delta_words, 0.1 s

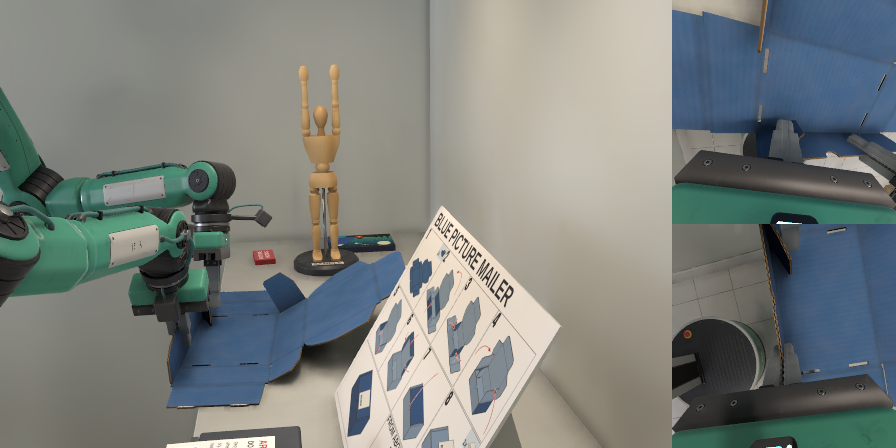R -257 463 1106, 3 93 38, 100 -3 1, 2. L -228 455 1246, 0 97 -25, 1 -25 -97, 0. Base. Camera 1266, -1 25 97, 100 3 0

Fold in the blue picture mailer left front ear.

R away 1 tipaway 0 close 2 L left 1 up 5 near 3 tipaway 0 open 1 B500500500
